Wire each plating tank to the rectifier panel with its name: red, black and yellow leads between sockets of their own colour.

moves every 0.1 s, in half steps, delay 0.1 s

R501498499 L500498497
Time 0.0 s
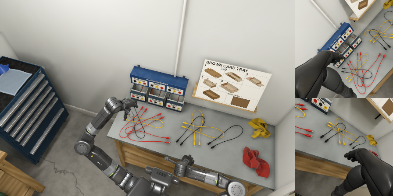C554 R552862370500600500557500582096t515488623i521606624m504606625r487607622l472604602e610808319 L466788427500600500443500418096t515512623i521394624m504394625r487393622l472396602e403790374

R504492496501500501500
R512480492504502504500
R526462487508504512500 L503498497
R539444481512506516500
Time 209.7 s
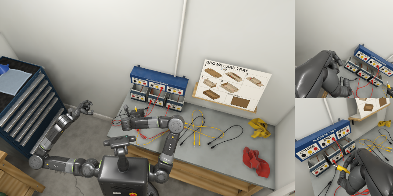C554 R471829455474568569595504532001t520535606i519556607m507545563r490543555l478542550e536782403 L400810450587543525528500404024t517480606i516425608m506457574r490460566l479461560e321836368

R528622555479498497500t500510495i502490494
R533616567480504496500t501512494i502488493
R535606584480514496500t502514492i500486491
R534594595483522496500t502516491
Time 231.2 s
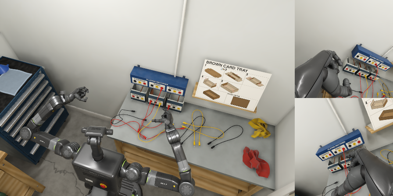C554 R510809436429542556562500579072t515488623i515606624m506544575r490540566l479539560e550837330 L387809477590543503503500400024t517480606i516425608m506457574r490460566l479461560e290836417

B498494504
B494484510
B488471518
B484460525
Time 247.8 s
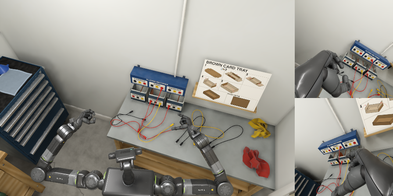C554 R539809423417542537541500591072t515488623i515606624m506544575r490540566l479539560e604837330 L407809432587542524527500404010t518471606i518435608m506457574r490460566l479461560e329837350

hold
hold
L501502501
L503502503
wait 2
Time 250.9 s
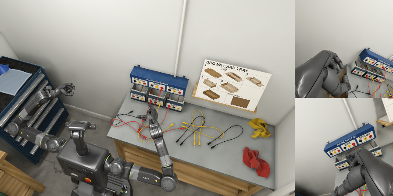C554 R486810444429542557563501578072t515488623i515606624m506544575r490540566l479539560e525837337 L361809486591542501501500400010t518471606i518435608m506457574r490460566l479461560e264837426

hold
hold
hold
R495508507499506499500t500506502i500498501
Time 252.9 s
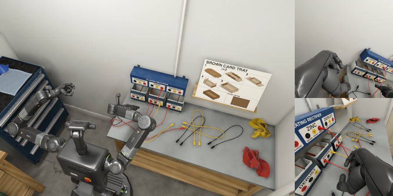C554 R463857486518575563596500472013t517526606i518564607m506543574r490541566l479539559e488801418 L360810487591542501502499400010t518471606i518435608m506457574r490460566l479461560e264837426

R458576567482554510500t500504499i501495498m500501499r500500499l500500499e387586590
R463574560485548511500t501512495i503487493m500500497r500500497l501500498e408612574
R468572551490542509500t500501501i500501500m500501500r500499500l501500500e415620561
R474572542491538508500i499505502m500500501r500500501l500500501e413616543
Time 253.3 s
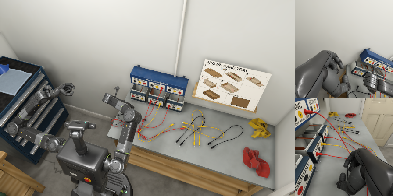C554 R455871498533583544580500440006t518531605i519560606m506544573r490541565l479539559e466815435 L360810487591542501502499400010t518471606i518435608m506457574r490460566l479461560e264837426

R481572530495526507500e429600529
R492568515498516504500e454580514
R501554504t500499500e478554506
R503536500e490536504
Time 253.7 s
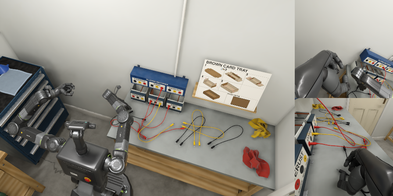C554 R451886504537587533567499426009t517530607i518564608m506544574r490540566l478539560e452835441 L360810487591542501501499400010t518471606i518435608m506457574r490460566l479461560e264837426

R501516499e496516501
hold
hold
hold
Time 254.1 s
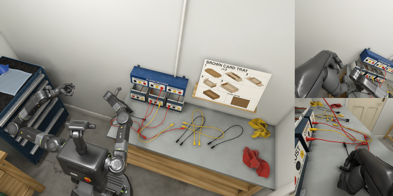C554 R451891505537587533566500425010t517530606i518564608m506544574r490541566l478539560e452839441 L360810487591542501501499400010t518471606i518435608m506457574r490460566l479461560e264837426

hold
hold
hold
R503496497
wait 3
R506506492
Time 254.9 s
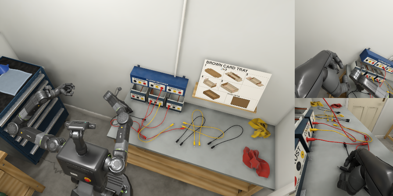C554 R451891505537587533566500425010t517530606i518564608m506544574r490541566l478539560e452839441 L360810487591542501501499400010t518471606i518435608m506457574r490460566l479461560e264837426

R511514485
R518528478
R521536476
R520538480e529530496
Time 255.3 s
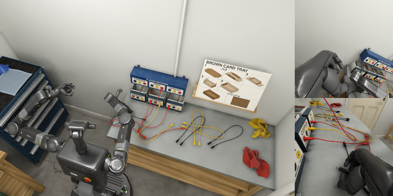C554 R453895502538587533566500425010t517530606i518564608m506544574r490541566l478539560e456840441 L360810487591542501501499400010t518471606i518435608m506457574r490460566l479461560e264837426

R514534485
R506526492
R502520496
R500516497
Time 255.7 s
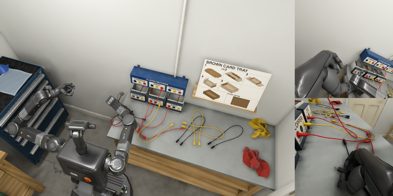C554 R455902500537587533566500425010t517530606i518564608m506544574r490541566l478539560e460845440 L360810487591542501501499400010t518471606i518435608m506457574r490460566l479461560e264837426

R500514497
hold
hold
hold
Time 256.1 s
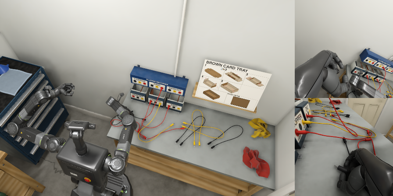C554 R455903500538586533566500425009t518530606i518564607m506544574r490541566l478539560e460846440 L360810487591542501501499400010t518471606i518435608m506457574r490460566l479461560e264837426

Rt500503500i500498500
Rt500505500i500495500
hold
Ri500496500
Ri500496501
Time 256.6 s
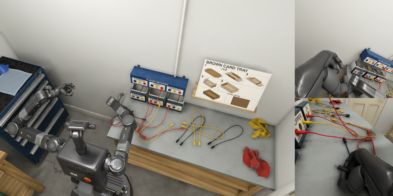C554 R455904500538586533566500425004t518534606i518561607m506543574r490541566l478539560e460846440 L360810487591542501501499400010t518471606i518435608m506457574r490460566l479461560e264837426

Rt499496501i500496501
Rt500500499i501497499r500500499l501500499
Rt500506496i501494496m500500497r500500497l501500497
R500502500t501511494i502492494
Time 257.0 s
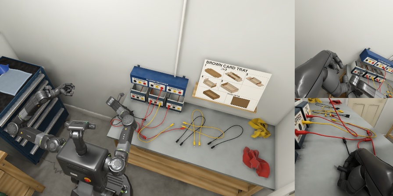C554 R455904500538586533566500425003t518533606i519558607m506543574r490541566l479539559e460846440 L360810487591542501501499400010t518471606i518435608m506457574r490460566l479461560e264837426

R501494499t501512495i502490495m500500497r500500497l501500497
R500484497t501510496m500500497r500500497l501500497
R501474499t501508498i501492497m500500497
R500466497t500504499i500495498m500500497r500500497l500500498
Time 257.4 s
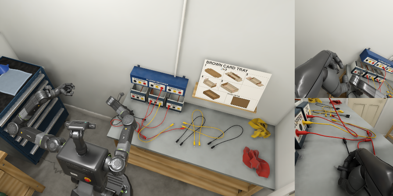C554 R455902500537587533566500425000t518535605i520558607m506544570r491540562l480539555e460845440 L360810487591542501501499400010t518471606i518435608m506457574r490460566l479461560e264837426

R499454493501498499500t500503499i500496498m500500497r499500497l500500498e506466500
R497444484504496496500m500500497l500500498e513448499
R494432473509492492500m500500497r500501497l500501498e522430494
R492424464509488489500m500500497r500501498e522418488
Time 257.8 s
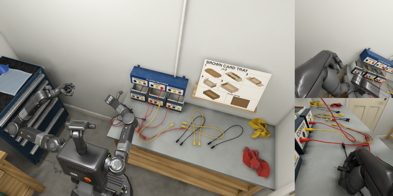C554 R454894499538585536568500426001t518535606i519558608m506544566r490540559l479539553e462839440 L360810487591542501501499400010t518471606i518435608m506457574r490460566l479461560e264837426

R491420460511486488500t501505498i501495497m500501498e521418484
R491430463510488491500t501506497i501494496r500501499l500501499e512426484
R492446470509490492500t500505498i500495497m500501499e505446488
R495462480506494495500l500501499e503462489
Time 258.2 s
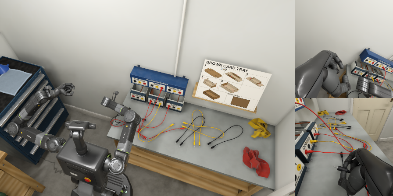C554 R452879492541579545574500433001t518535605i519558607m506544563r490541557l479541552e466824437 L360810487591542501501499400010t518471606i518435608m506457574r490460566l479461560e264837426

R499480487t500504499i500496498r499501499l500501499
hold
Rr499501499
Rt501504498
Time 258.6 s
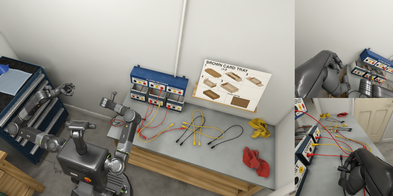C554 R452876490541578547575500434002t517535606i518558607m506545563r490542556l478542551e467819436 L360810487591542501501499400010t518471606i518435608m506457574r490460566l479461560e264837427

hold
hold
hold
R500498500
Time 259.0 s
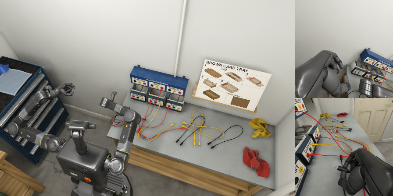C554 R452876490541578547575500434002t518535605i518558607m506545563r489543556l478542550e467819436 L360810487591542501501499400010t518471606i518435608m506457574r490460566l479461560e264837427

hold
hold
hold
R508498500500494500500t501505498i501495498
R515498505500486503500t500506497i501494497e513482491
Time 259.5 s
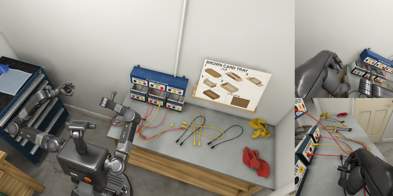C554 R452876491541578547575500434002t518535605i518558607m506545563r489543556l478542550e467819436 L360810487591542501501499400010t518471606i518435608m506457574r490460566l479461560e264837427

R530496513500476506500e529470482
R544494519498468510500t501508497i502492496e548468473
R558496526497458511500e570476464
R571494531495450512500e586482455
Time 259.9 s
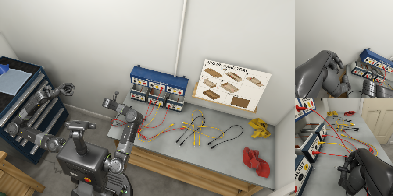C554 R456876493532579552584502445001t517535605i519558608m506545563r489543556l478542550e472814433 L360810487591542501501499400010t518471606i518435608m506457574r490460566l479461560e264837427

R582500537495446512500e599496446
R594500545495448512500e599512446
R604512547495466510500t501510496i501490495e574526460
R608522546494488505500t501511494i501489493e544530480
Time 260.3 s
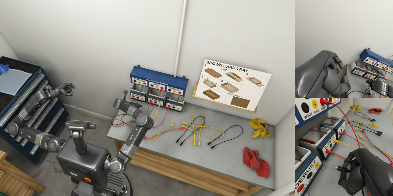C554 R470876501506583555597508476001t517535605i520558608m506545563r489543556l478542550e490813423 L360810487591542501501499400010t518471606i518435608m506457574r490460566l479461560e264837426

R597534534494502503500t502513493i502487492
R585538517497510500500t502514492i502486491
R571538504500512500500t502516491i503484490
R560536495500510500500t502512494i503488493r500501500
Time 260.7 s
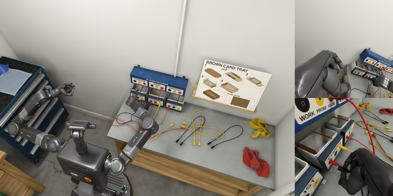C554 R489882508502585552597510480000t517536605i518557608m506545563r489543556l478542550e497819420 L360810487591542501502499400010t518471606i518435608m506457574r490460566l479461560e264837426

R554536492499510501500t501507497i500492496m500501499r500501499
R550534493499508501500i501493496
R540528494500508500500
R530520495
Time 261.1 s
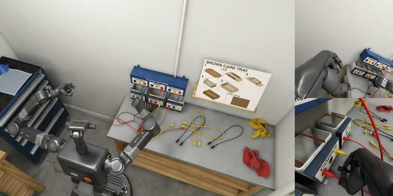C554 R500889507505586552596511473001t517535606i518557608m506546562r490543555l478542550e500824419 L360810487591542501501499400010t518471606i518435608m506457574r490460566l479461560e264837426

R517508495500502500500
hold
hold
hold
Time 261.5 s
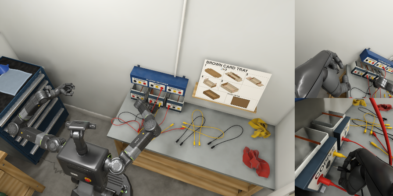C554 R504892507506586551595510471001t517535606i520557608m506546562r490543555l478542550e501826419 L360810487591542501501499400010t518471606i518435608m506457574r490460566l479461560e264837426

R501498504497506500500
R502498509493510501500
R504498513491512502500
R505496514493512504500
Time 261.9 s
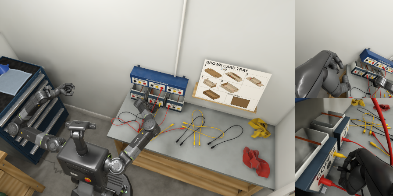C554 R504892508508587549594510468001t517535606i520557608m506546562r490543555l478542550e499826421 L360810487591542501501499400010t518471606i518435608m506457574r490460566l479461560e264837426

R506496513
R505496512499504501500
R507498510
R504498510
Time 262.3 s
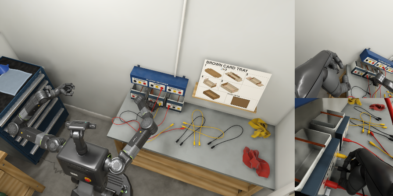C554 R505892511509588546592510462001t517535606i520557608m506546562r490543555l478542550e495828424 L360810487591542501501499400010t518471606i518435608m506457574r490460566l479461560e264837426

hold
R503498503
Rt502509496i501490495m500499501r500500501
Rt502511495i501489494
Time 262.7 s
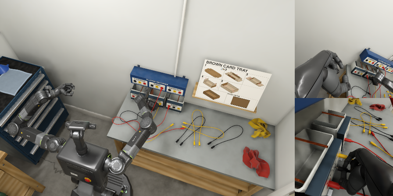C554 R506892512509589546592510462001t517536606i520558608m506546562r490543555l478542550e493828425 L360810487591542501501499400010t518471606i518435608m506457574r490460566l479461560e264837426

Rt502513494i501487493
Rt504519489i503482488l500500501
Rt504523485i503478484
R505498503i502477482
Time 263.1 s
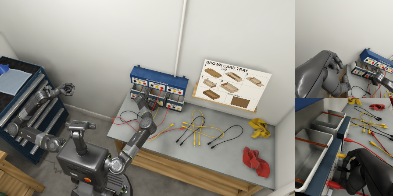C554 R506892512509589546592510462000t517536606i522558609m506545563r490543556l478542551e493828425 L360810487591542501501499400010t518471606i518435608m506457574r490460566l479461560e264837426

hold
R505496503t506523485
R507496507
R508498512
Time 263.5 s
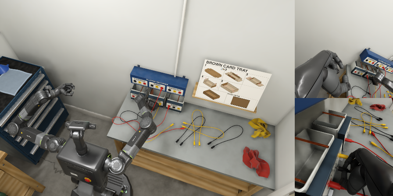C554 R506892512509589546592510462000t515536606i518557608m506545563r490543556l478542551e493829425 L360810487591542501501499400010t518471606i518435608m506457574r490460566l479461560e264837426

R509498516
R512500519
R512500522
R512502519
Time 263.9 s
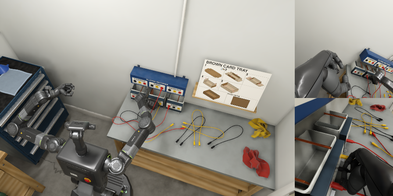C554 R506892514509589545592510462000t515536606i518557608m506545563r490543556l478542551e491830427 L360810486591542501501500400010t518471606i518435608m506457574r490460566l479461560e264837426

R510500518
hold
hold
hold
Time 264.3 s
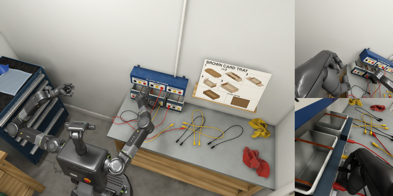C554 R507892515509589545592510461000t514536606i518557609m506545563r490543556l478542551e490831428 L360809486591542501501500400010t518471606i518435608m506457574r490460566l479461560e264837426

R509502510
R507502505
R504502499
R503502495
hold
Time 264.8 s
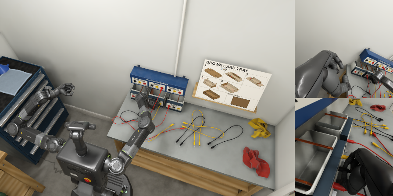C554 R507892515509588546592510462000t515536606i518557609m506545563r490543556l478542551e491830427 L360810487591542501501500400010t518471606i518435608m506457574r490460566l479461560e264837426

hold
hold
Rt503513493i503487492
Rt499500500i500499500
Rt500499500i500501500
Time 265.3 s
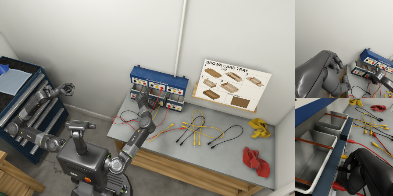C554 R507892515509589546592510462000t515536606i518557609m506545563r490543556l478542551e492829427 L360810487591542501501499400010t518471606i518435608m506457574r490460566l479461560e264837426

Rt500498500i500502500
R503502497t500498500i500503500
Rt500497500i499504500
Rt501493500i499509499m500499504r500498503l501498502
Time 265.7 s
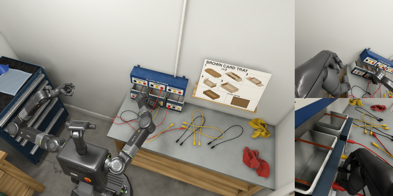C554 R507891514509588546592510462002t515534606i518558609m506545563r490543556l478542551e492829427 L360810487591542501501499400010t518471606i518435608m506457574r490460566l479461560e264837426

Rt502492500i499509499m500499506r500499503l500499503
Rt502491501i499510500m500500506r500498506l501498505
Ri499509501m500500506l500500504
R505502493t501496501m500500506r500500504
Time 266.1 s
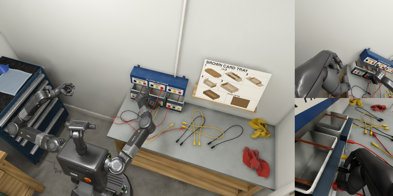C554 R506891515509588546592510463010t517528606i518562606m506544568r490542560l478540554e492829427 L360810487591542501501499400010t518471606i518435608m506457574r490460566l479461560e264837426

R505494488i498507502m500499504r500500502l500500502
R504482480500500500500i498507503m500500502r500500502
R502470472500498500500t499502500m500500501
R491460457503490500500t499505500r500500502l501500501
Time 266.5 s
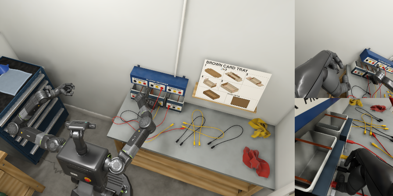C554 R506890514509589546592510463016t518524606i517566607m506543573r490541564l478540558e493828426 L360810487591542501501499400010t518471606i518435608m506457574r490460566l479461560e264837426

R475452439506478500500i500497500l501500501
R463448423509468498500i501495499r500499501
R457446413509460498500i501495499l500499501e565446407
R455446408510458499500
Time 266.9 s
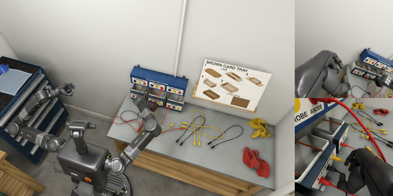C554 R502881503504587549596510475012t517529606i517568608m506543574r490541566l479540559e503820414 L360810487591542501501499400010t518471606i518435608m506457574r490460566l479461560e264837426

R454444407508458500500i500498500
R453446405508458500500
R454446407510458502500
R454446407510458502500
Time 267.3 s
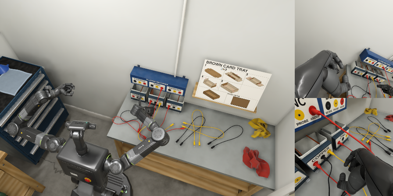C554 R492871486490584554599510503010t517530607i518565608m506543574r490540566l478539559e514813395 L360810487591542501501499400010t518471606i518435608m506457574r490460566l479461560e264837426

R455444408510458502500
R457446413508460503500e531512397
R463454423507464505500e523516406
R469462439505470503500
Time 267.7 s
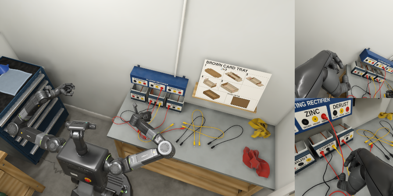C554 R483860468474580555595510531010t517529606i518564608m506543574r490540566l478539559e522814375 L360810487591542501501499400010t518471606i518435608m506457574r490460566l479461560e264837426

R477472456504478502500
R487484474501486501500
R495492488
hold
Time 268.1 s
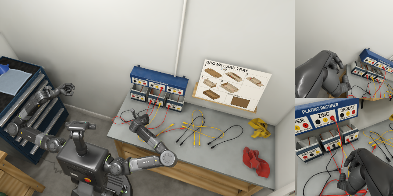C554 R477854459465577552588509546010t517529606i518564608m506543574r490540566l478539559e524817363 L360810487591542501501500400010t518471606i518435608m506457574r490460566l479461560e264837426

hold
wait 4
R501500501
hold
hold
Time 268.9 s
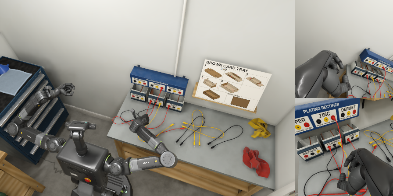C554 R477854458464577552588510546010t517529606i518564608m506543574r490540566l478539559e524817363 L360810487591542501501500400010t518471606i518435608m506457574r490460566l479461560e264837426

hold
R502488496503498500500
R503474495504498502500
R505450490508494503500
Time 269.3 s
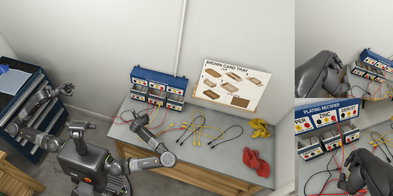C554 R477853458463577552588510547010t517529606i518564608m506543574r490540566l478539559e524818362 L360810487591542501501499400010t518471606i518435608m506457574r490460566l479461560e264837426

R508432488510492505500
R512408484514488506500
R514392480517486507500
R514380477519484507500
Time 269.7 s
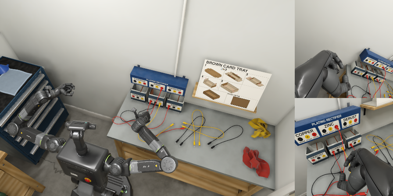C554 R478839456458572555584509553010t517529606i518564608m506543574r490540566l478539559e525819356 L360810487591542501501500400010t518471606i518435608m506457574r490460566l479461560e264837426

R517378474522480510500
R520386469528476513500
R526406463532472517500
R525442465529472517500
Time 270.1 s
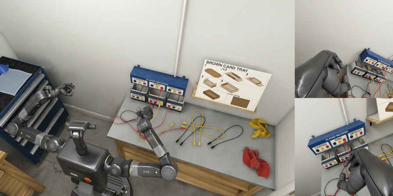C554 R481816451445559559576505565010t517529606i518564608m506543574r490540566l478539559e525824348 L360810487591542501501500400010t518471606i518435608m506457574r490460566l479461560e264837426

R523472469526474517500
R515492478518480514500
R511494485512488511500
R505496493
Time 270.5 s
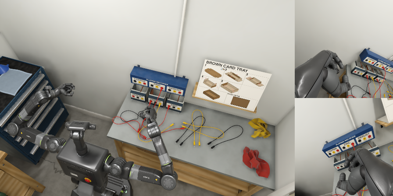C554 R484810445431544557564501577010t517529606i518564608m506543574r490540566l478539559e525835339 L360810487591542501501500400010t518471606i518435608m506457574r490460566l479461560e264837426

R501498499503498500500
hold
hold
R500500500
hold
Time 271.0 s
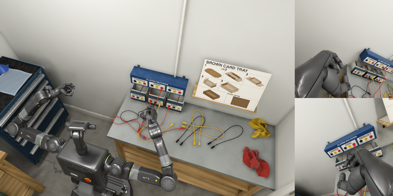C554 R485809444430542557563500578010t517529606i518564608m506543574r490540566l478539559e524836337 L360810487591542501501500400010t518471606i518435608m506457574r490460566l479461560e264837426

hold
R497500500
hold
R499500501
R501500501499500501500
hold
